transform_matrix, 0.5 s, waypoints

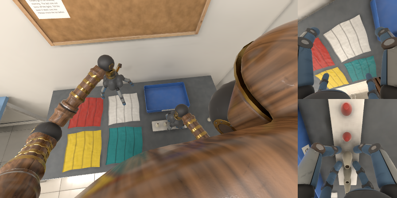R 239 -326 861, 0 0 -100, -40 92 0, 53, tips 0 -36 179, 37 0 179, 0 36 179, -37 0 179. L 586 -45 1067, 0 0 -100, 0 -100 0, 195, tips 0 110 179, 110 0 179, 0 -110 179, -110 0 179. Base. Head -28 64. Camera 89 -30 1860, 39 -20 -90, -46 -89 0
right matrix: -0.919 -0.395 0.005 0.239 -0.395 0.919 -0.001 -0.326 -0.004 -0.003 -1.000 0.861; gripper: 0.053; thumb: 0.000 -0.036 0.179; index: 0.037 0.000 0.179; middle: 0.000 0.036 0.179; ring: -0.037 0.000 0.179
left matrix: 1.000 0.000 -0.002 0.586 0.000 -1.000 0.002 -0.045 -0.002 -0.002 -1.000 1.067; gripper: 0.195; thumb: 0.000 0.110 0.179; index: 0.110 0.000 0.179; middle: 0.000 -0.110 0.179; ring: -0.110 0.000 0.179
base: 0.000 0.000 0.000
head: -0.480 1.119

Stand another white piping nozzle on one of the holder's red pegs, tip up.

right matrix: -0.919 -0.395 0.005 0.236 -0.395 0.919 -0.001 -0.336 -0.004 -0.003 -1.000 0.924; middle: 0.000 0.036 0.178; ring: -0.037 0.000 0.178
left matrix: 1.000 -0.001 -0.002 0.586 -0.001 -1.000 0.002 -0.045 -0.002 -0.002 -1.000 1.067
